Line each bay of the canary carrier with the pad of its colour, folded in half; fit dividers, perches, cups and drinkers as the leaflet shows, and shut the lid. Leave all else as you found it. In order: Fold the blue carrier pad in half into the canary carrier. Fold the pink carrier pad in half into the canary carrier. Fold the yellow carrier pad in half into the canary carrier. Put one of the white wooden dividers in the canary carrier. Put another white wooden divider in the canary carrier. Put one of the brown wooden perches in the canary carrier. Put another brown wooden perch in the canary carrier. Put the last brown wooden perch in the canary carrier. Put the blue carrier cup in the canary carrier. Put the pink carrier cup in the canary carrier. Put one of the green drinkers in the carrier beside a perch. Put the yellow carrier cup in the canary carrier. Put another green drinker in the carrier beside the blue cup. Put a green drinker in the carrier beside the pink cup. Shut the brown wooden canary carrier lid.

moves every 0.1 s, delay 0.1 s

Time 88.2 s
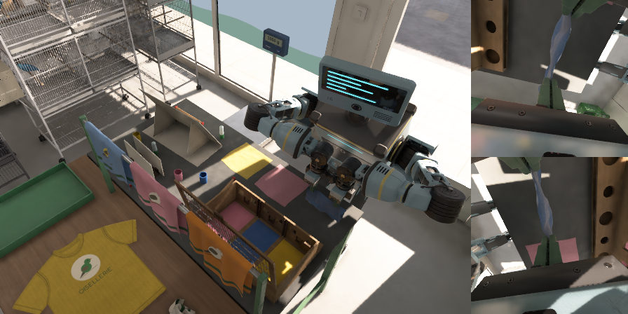C546 R585782473500600500432499427003e525723522 L606782453500600500568500573002e667715406

R498479498 L498478498
R498479498 L498479498
R498479498 L498480499
R498479498 L498479498
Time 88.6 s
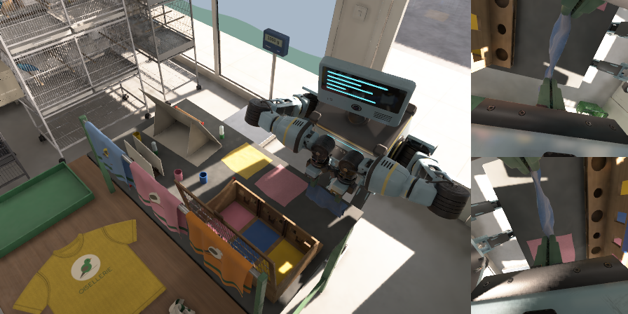C546 R584773472500600500432500427003e526719523 L606773452500600500568500573002e668712407

R498479498 L499478498
R499479499 L499479498
R499479499e503488503 L498479498e499500500
R498480498e504488503 L498480499
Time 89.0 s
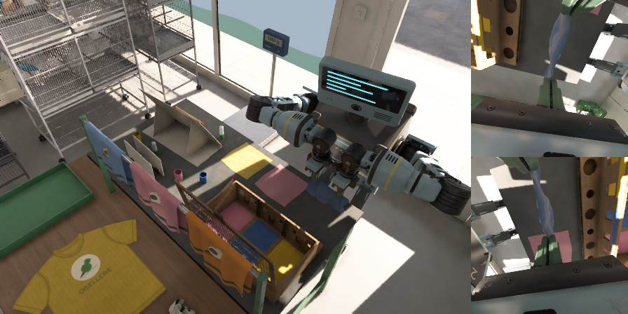C546 R584765472500600500432500427003e527715524 L605765452500600500568500573002e669709409

R498483498 L499484499
R499489499 L499489499
hold
R500499500
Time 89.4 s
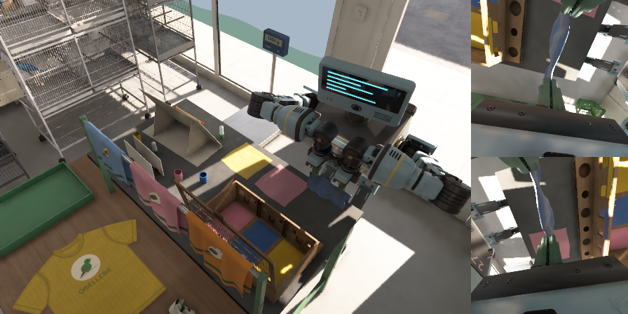C546 R583757471500600500432500427003e528711525 L604756451500600500568500573002e669708409

L500500500
hold
hold
hold
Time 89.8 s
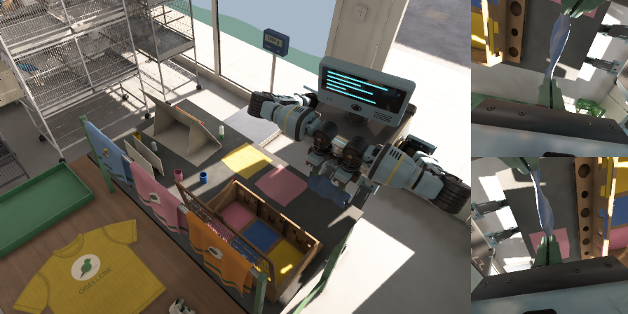C546 R583756471500600500432500427003e528711525 L604756451500600500568500573002e669708409

hold
hold
hold
hold
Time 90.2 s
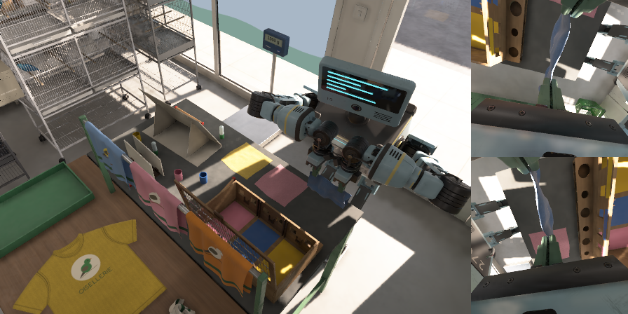C546 R583756471499600500432500427003e528711525 L604756451500600500568500573002e669708409

hold
hold
hold
hold
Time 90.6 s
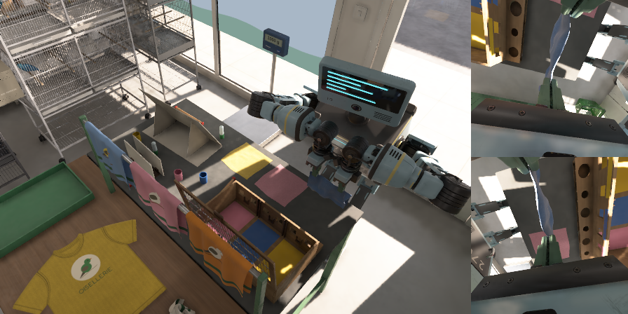C546 R583756471499600500432500427003e528711525 L604756451500600500568500573002e669708409

B501497500
B504491500
R499500500500500499500 B507484500
B509477500
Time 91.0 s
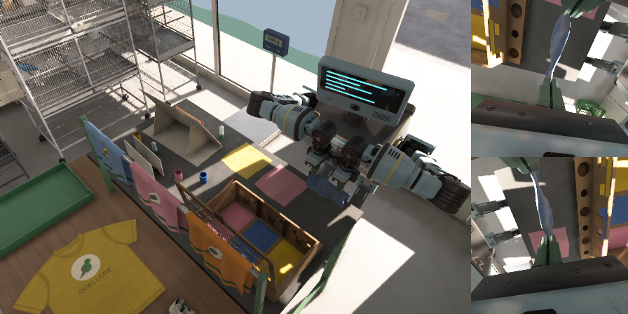C546 R581756472499600500432500427003e527711526 L602756452500600500568500573002e667708410

B511472500
B512469500
B513467500
B513467500
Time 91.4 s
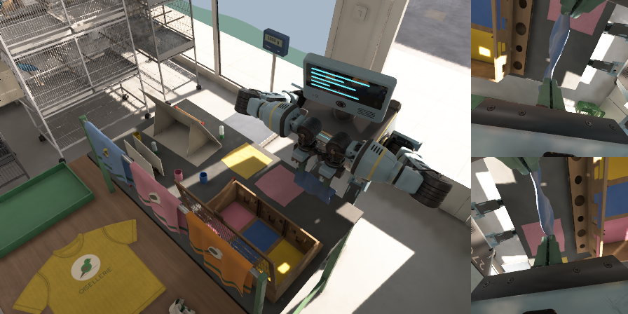C546 R568756477500600500432500427003e515711530 L589756457500600500568500573002e656708414

B513468500
B512472500
R501500500 B510476500
L501500499 B507481500
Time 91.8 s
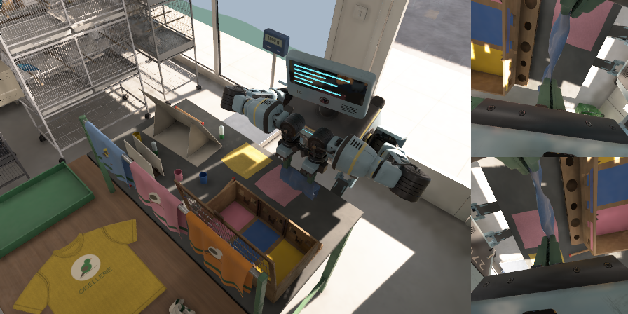C546 R554756482500600500432500427003e501711536 L575756462500600500568500573002e642708420

B505488500
B502494500
hold
hold
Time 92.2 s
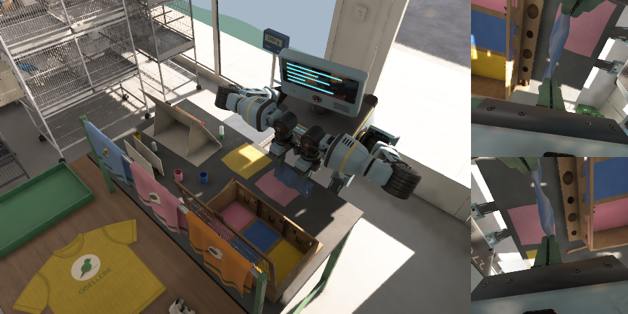C546 R549756484500600500432500427003e495711538 L571756464500600500568500573002e636708422

hold
hold
hold
hold
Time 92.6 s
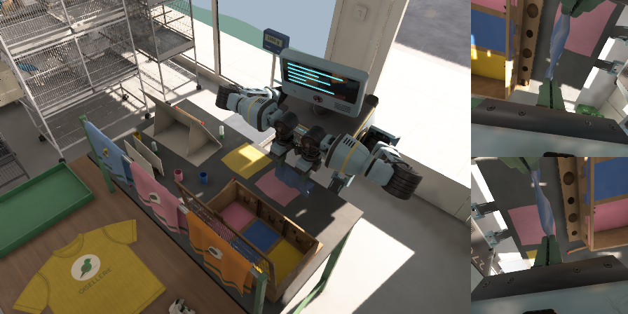C546 R550756484500600500432500427003e495711538 L571756464500600500568500573002e636708422

hold
hold
hold
hold
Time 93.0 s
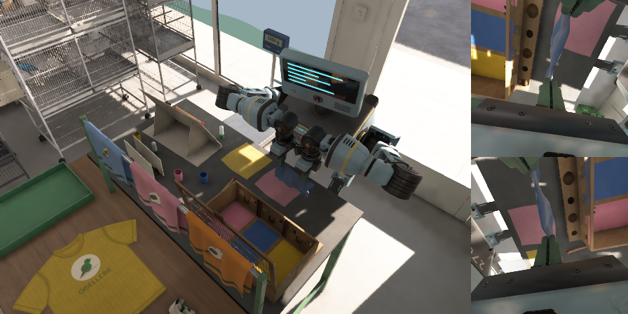C546 R550756484500600500432500427003e495711538 L571756464500600500568500573002e636708422

hold
hold
hold
hold
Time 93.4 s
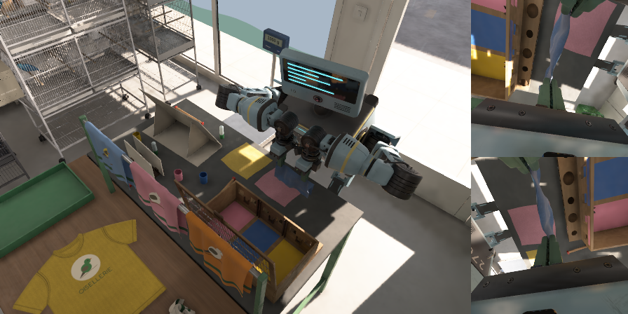C546 R550756484500600500432500427003e495711538 L571756464500600500568500573002e636708422

hold
hold
hold
R499500499501503499500 L497500498499504501500
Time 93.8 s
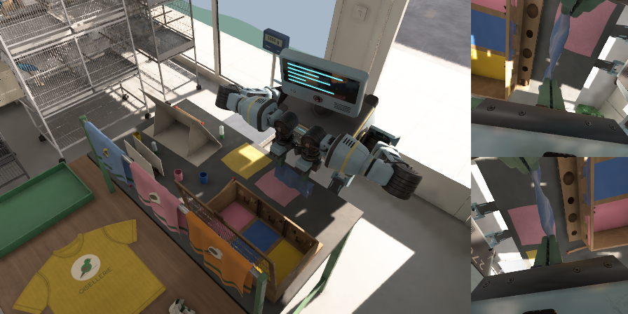C546 R550756484500600500432500427003e495711538 L571756464500600500568500573002e636708422

R498500498501507499500 L493500495498508502500
R496500497501509499500 L490500492498509502500
R495500497501510498500 L488500490498510502500
R494500496502511498500 L485500489497511503500
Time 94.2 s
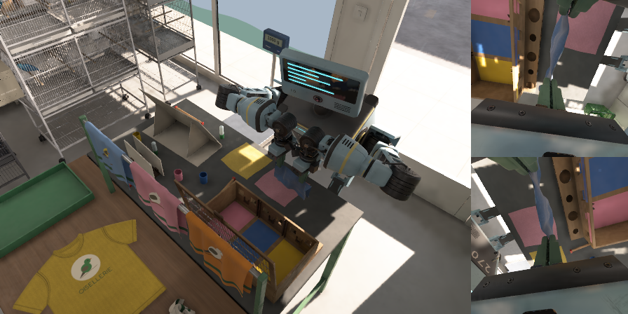C546 R549756483502600501424502435003e495711538 L568756461497600497576504565002e635709422

R493500495502512498500 L483500488497512503500
R494500495501513498500 L482500487497513503500
R494500495501513498500 L482500488497513503500e494503500
R494500494501513498500 L482500489497513503500e494501501
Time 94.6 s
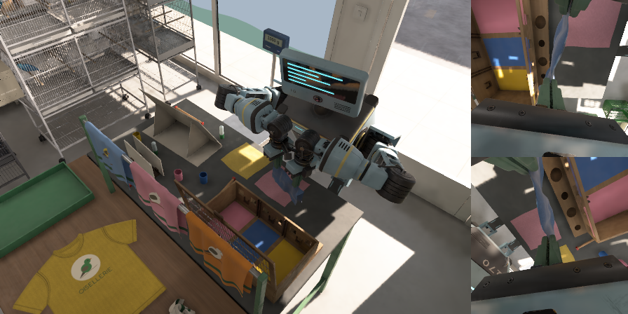C546 R546756481505600503414506450003e494712539 L560756456492600494586510549002e632711422

R494500494501513498500 L482500489497512503500
R494500494501512498500 L482500488497512503500
R495500493501512498500e500497502 L482500488498512503500
R495500493500513498500 L482500489498513503500
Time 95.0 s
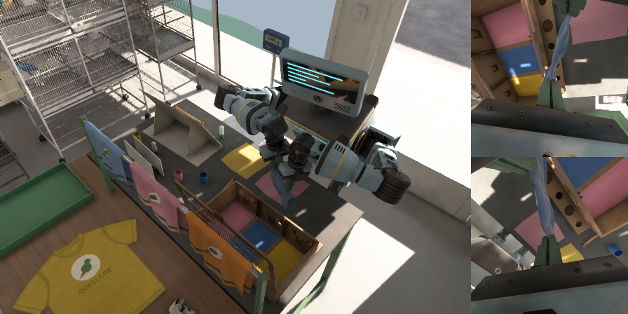C546 R544756479509600503407509466003e494712539 L553756451487599492593515534002e629713422

R495499493500513498500 L482500491497513503500
R494500492500513498500 L481500491497512503500
R494500492500512498500 L481499490497512503500
R494500491500512499500 L481500490497512502500
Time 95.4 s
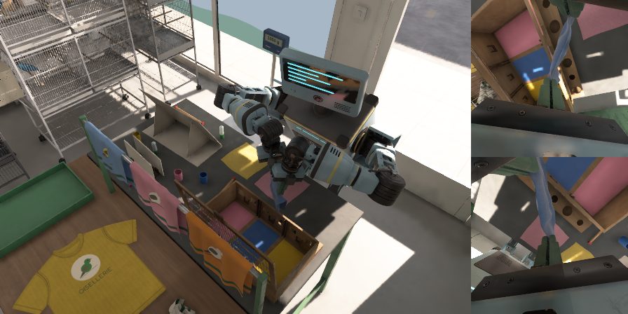C546 R541756475512599501402512485003e494712540 L545756447482598492597519515002e625715422

R493500490500513499500 L480500490498512502500
R492500489500513499500 L479500489498512503500e491504502
R492501488500513498500 L478501489498513503500e490503503
R492501487500513499500 L478501489498513502500e487503504
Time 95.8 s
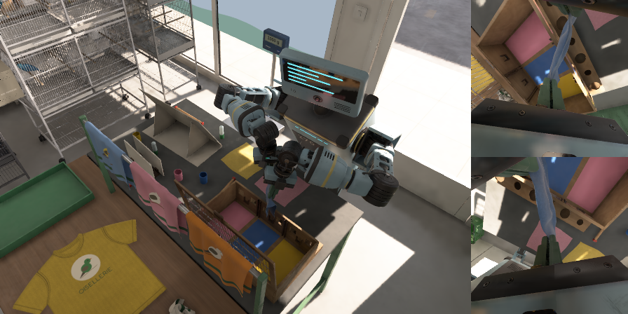C546 R538756470514599499401514507003e494712539 L535756442476597492597523493002e621717423

R491501487500512499500 L478501489499512502500
R491500487500512499500 L479500489499512502500
R491501486500513499500e503499497 L479501490499512502500
R491501486499513499500e504497496 L478501491499512502500
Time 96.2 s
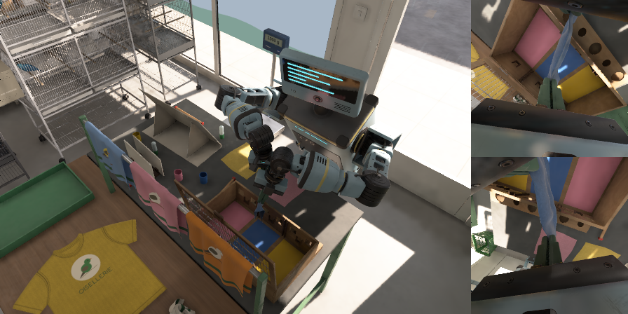C546 R534757465516599496405516526003e495712537 L525756437473596496593525474002e615719424

R490501486499513499500 L478500491498512502500
R490500486499513499500 L478500491498512503500
R490501485500512499500 L478501491499512503500
R490501484500512500500 L479501491499513502500
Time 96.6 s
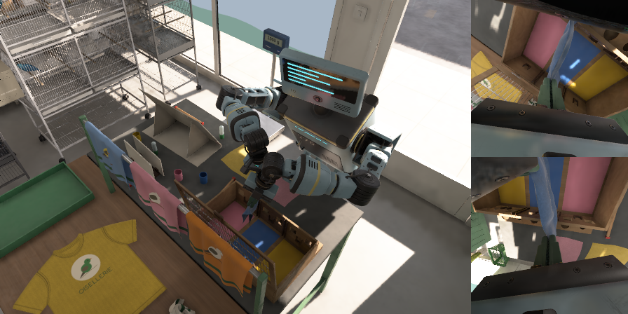C546 R530757458516598492412518544003e496712536 L516756433469595499586528457002e608722427

R490501484499513500500 L479500492499513502500
R490501485499513499500 L479500492499512503500
R490502485499512499500 L480501493499511503500
R491505487500510500500 L483506494499510502500
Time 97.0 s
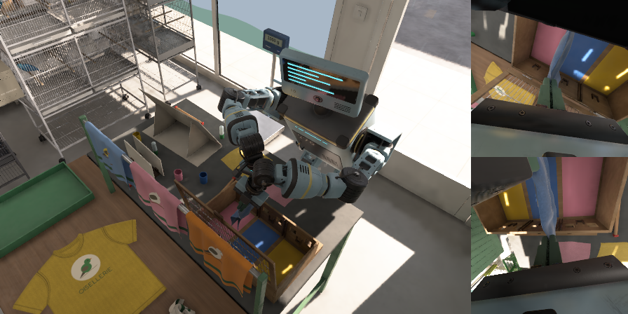C546 R526757452515598489421519558003e498713533 L508757429467594504577529443002e600724431

R493510490500508500500 L486511496499508502500
R494518495499505500500e498504499 L490517498
R496524499499502500500 L494523501500502501500e499510498
R497526502500501500500 L497527502e501512495
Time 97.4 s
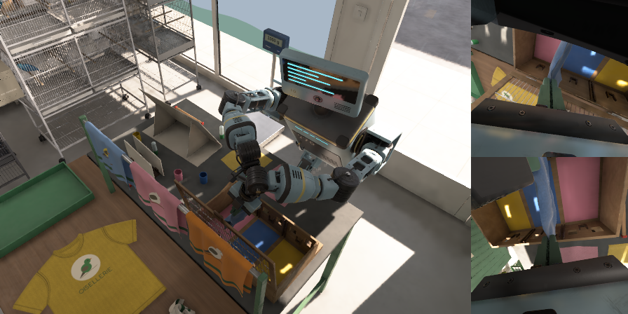C546 R523763448514598487429519567003e499715530 L501763428465593507569531435002e595728435

R498527502 L498527502e501513495
R498528502 L498528502e502513496
R498528503 L498528502
R498524502 L498523502
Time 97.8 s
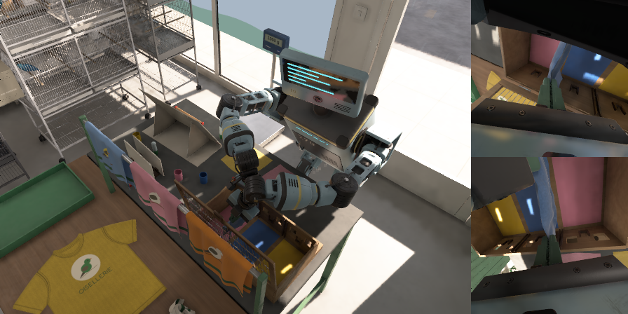C546 R522775449514598487429519568003e496720531 L500775429465593507568531434002e595733433

R498522502 L498522502
R499517501 L499518501
R499512501 L499512501
R500506501 L500506500
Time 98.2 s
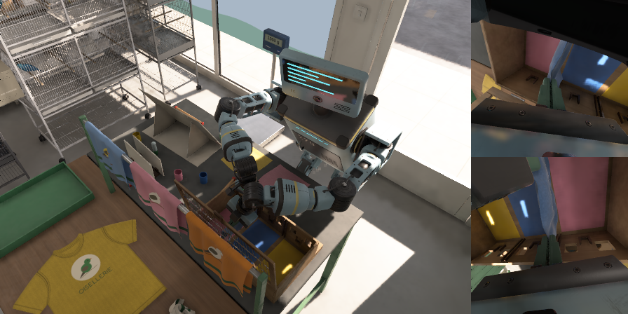C546 R521784449514598487429519568003e494725532 L499783429465593507568531434002e595738432

L500502500
R500500500
hold
hold
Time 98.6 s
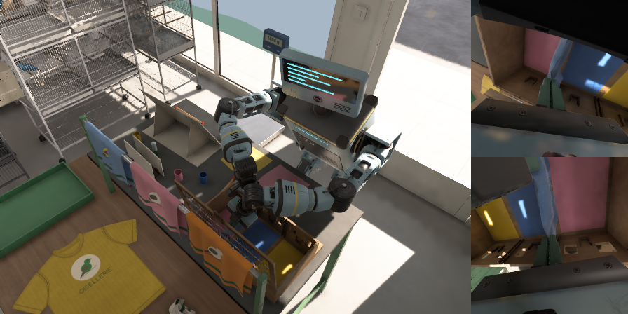C546 R521785450514598487429519568003e494726532 L499785429465593507568531434002e595739432

hold
hold
hold
hold
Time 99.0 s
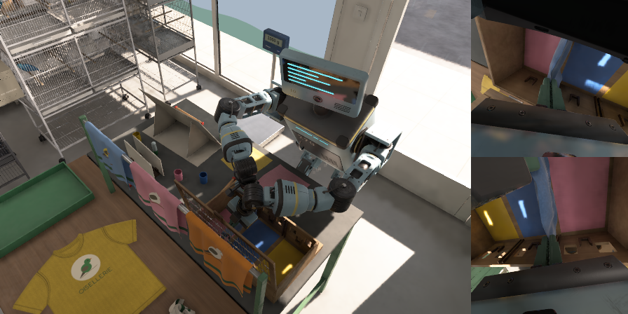C546 R521785450514598487429519568003e494726532 L499785429465593507568531434002e595739432

R500502500 L500502500
R501504499 L500504499
R501507498 L501507498
R502508498 L502508498
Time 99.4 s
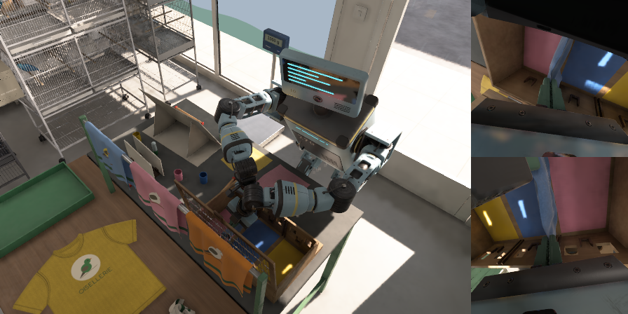C546 R521786449514598487429519568003e494726531 L499786429464593507568531434002e595740432

R503509497 L504509497
R505509495 L505509495
R506508494 L506508494
R507506493e506501493 L507506493
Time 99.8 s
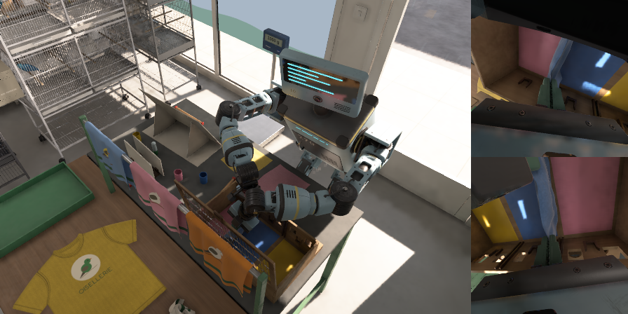C546 R522790448514598487429519568003e495728530 L501789428464593507568531434002e597742431

R507505492e507499493 L508505493
R508505493 L508506493
R508507493 L507507492
R507508493 L506508493
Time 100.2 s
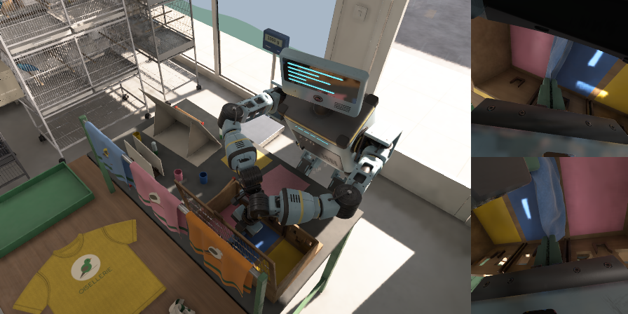C546 R526793444514598487429519568003e498729526 L504792424464593507569531434002e600743428

R506507493 L507506493
R507507493 L507507493
R507507493 L507507494
R507507493 L507507493
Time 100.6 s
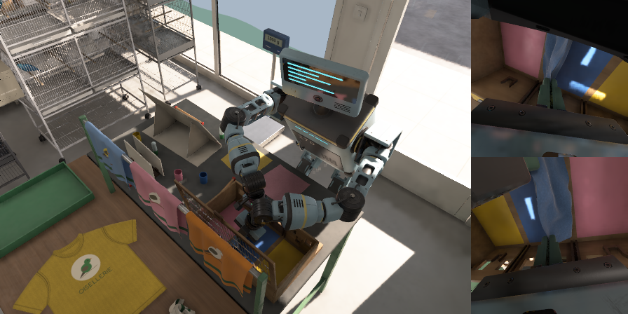C546 R529796442514598487429519568003e500731523 L507795422464593507568531434002e603745426

R506507494 L507507493e506500496
R507507494 L506508494
R506507493 L506507493
R506508493 L507508493
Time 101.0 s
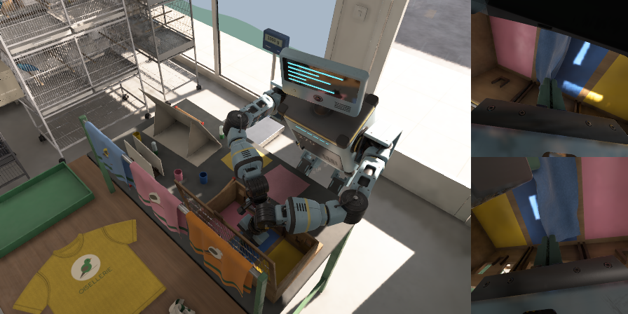C546 R532799438514598487429519568003e503733520 L510799418464593507568531434002e606746425

R507508493 L507507493
R507508494 L507507494
R507507494 L506508494
R506507494 L506508494
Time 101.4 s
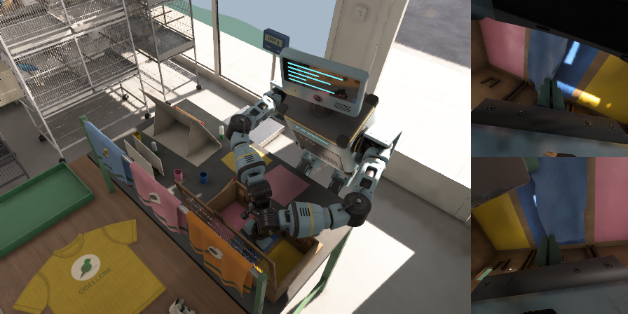C546 R535803436514598487429519568003e506736517 L513802415464593507569531434002e609748423

R506508494 L506508493
R506508493 L506507493
R506507494 L506507494
R505506495 L506507495
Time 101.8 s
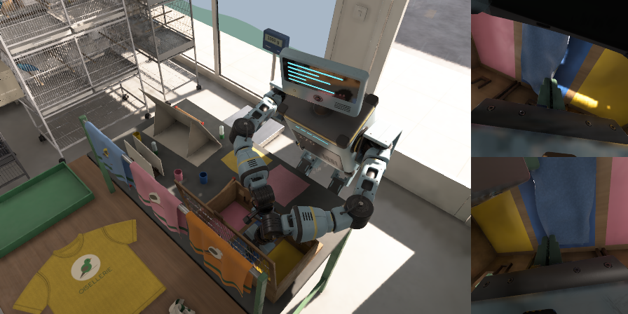C546 R538806433514598487429519568003e510739514 L516805412464593507568531434002e611750422

R504505496 L504505496
R503504497500500500530 L503503497500500500531
hold
hold
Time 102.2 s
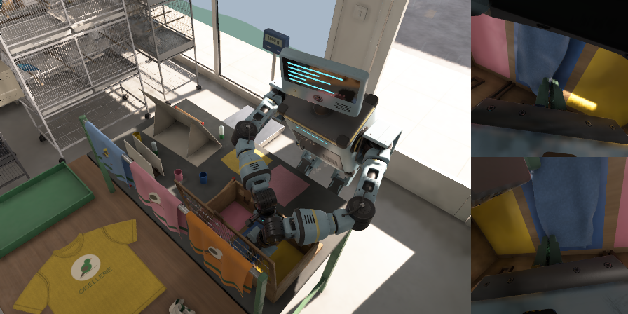C546 R540808431514598487429519568009e512741512 L518807411464593507568531434013e613751421

L500500500
hold
hold
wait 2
R500495500 L500495500
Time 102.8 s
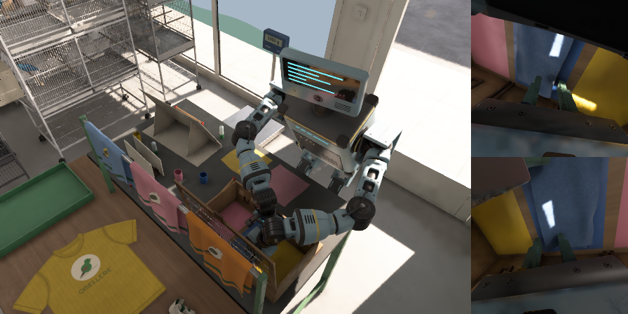C546 R540808431514598487429519568033e512741512 L518807411464593507568531434033e613751421

R500489500 L500489500
R500483500e501488499 L500483500
R500479500e500486500 L500479500e499486499
R500474500e500484503 L500474501
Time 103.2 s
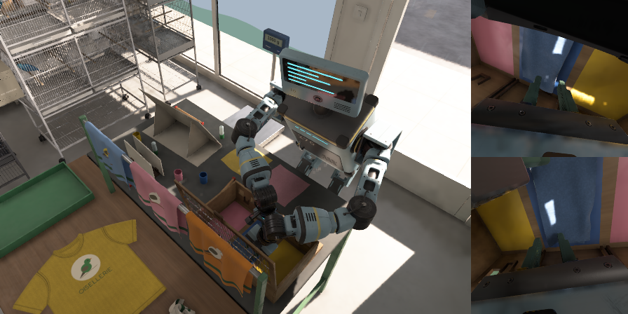C546 R539802431514598487429519568033e512738512 L518802411464593507568531434033e613750421

R499471501 L499471502
R497472504 L497472505
R495473506 L494472507
R493473508 L493473508
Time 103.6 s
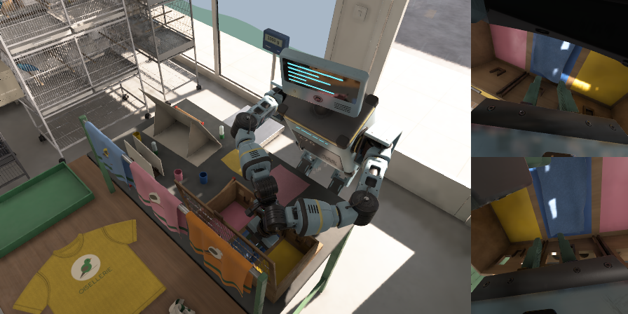C546 R539790432514598487429519568033e512731514 L517789412464593507568531434033e613743421

R493473509 L493473508
R494476508 L493476508
R494478507 L494478507
R495483506e497489506 L495484506
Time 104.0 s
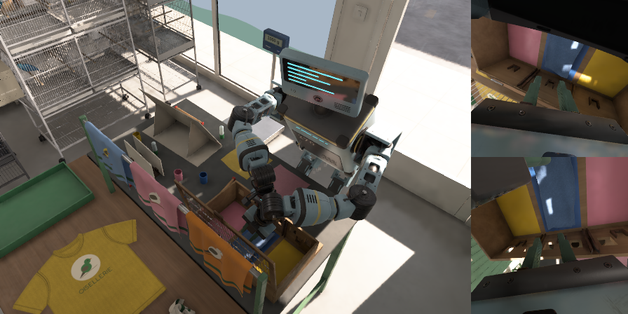C546 R536779436514598487429519568033e508725518 L514778416464593507568531434033e609737423

R496488504e498491505 L496488504e495491503
R498494502e500495501 L499494502
hold
hold
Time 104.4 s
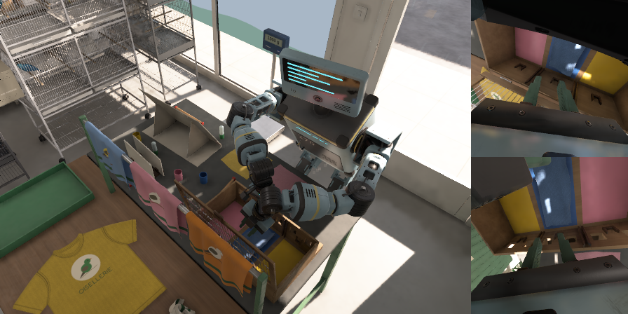C546 R534774437514598487429519568033e507722520 L513774417464593507569531434033e608734424

hold
hold
B500495500
B500487500
L498500501 B500479500
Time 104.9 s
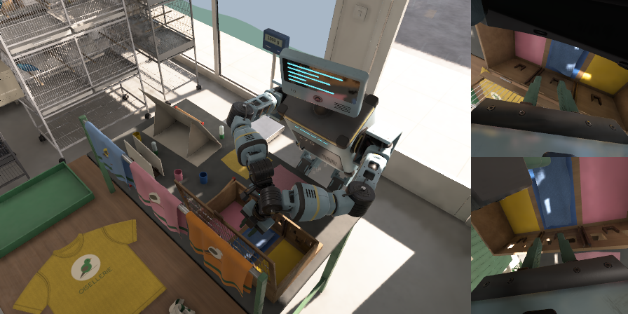C546 R534774437514598487429519568033e507722520 L513774417464593507568531434033e607734425

B500475500
B500476500
B500482500
B500491500
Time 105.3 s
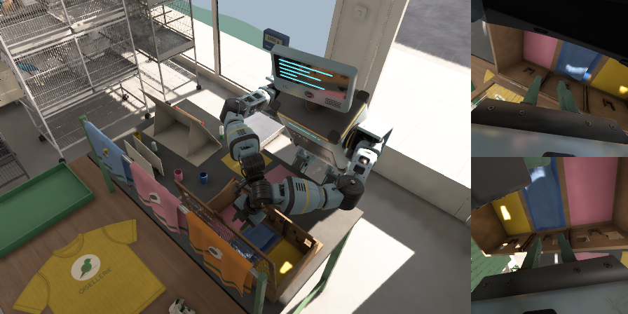C546 R526774445514598487429519568033e500722527 L504774425465593507568531434033e600734432

hold
hold
hold
hold
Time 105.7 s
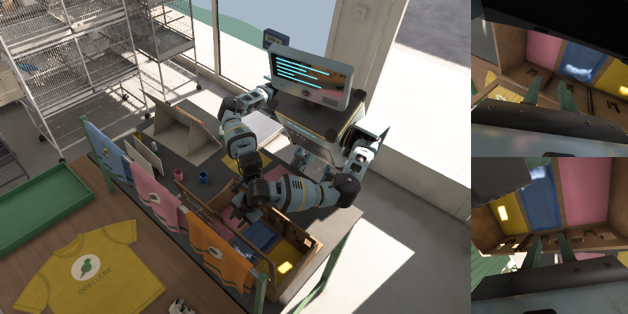C546 R525775446514598487429519568033e498722528 L503774426464593507569531434033e598734433

hold
hold
hold
R501499504500498500508 L503499502500498500508
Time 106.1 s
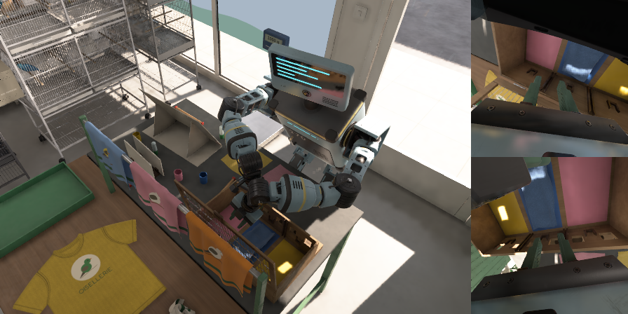C546 R525775446514598487429519568033e498722528 L503774426464593507568531434033e598734433

R502499509500495500500 L506499505500495499500
R504498515500492501500 L510498508500492498500
R505497519501490501500 L512497511501490498500
R506496522501488501500 L515497513501489498500
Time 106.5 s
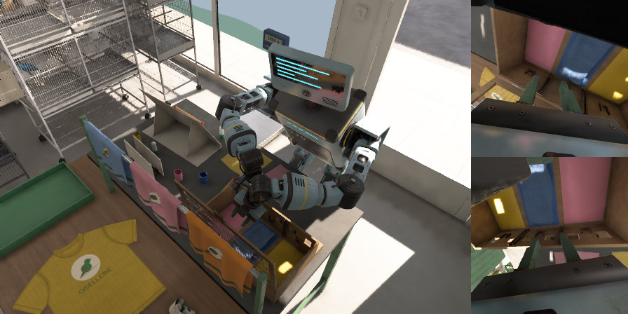C546 R526774451514598488423518561041e496721531 L506773429466594504575530441041e601733432

R507496523501487501500 L517497514501488497500
R506496524501487501500 L517496515501488497500
R506496524501487500500e490494514 L517496515501488497500e511490497
R506496524500486500500 L518497516502487497500
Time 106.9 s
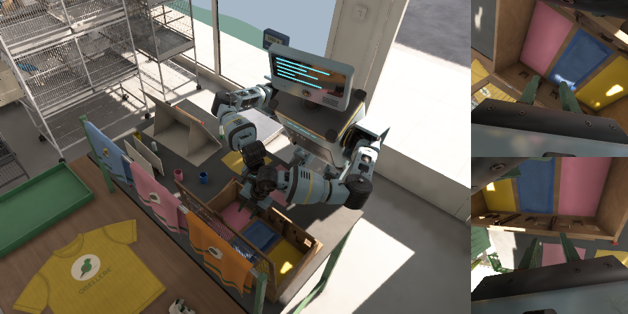C546 R529772461514599492412516545041e491719536 L514772435469595499585528456041e606731430

R505496524500487501500 L518496516502487498500
R505496523501487501500 L518496516501487498500
R505496522501487501500 L518496516501487497500
R505498522501487501500 L518498516502488497500
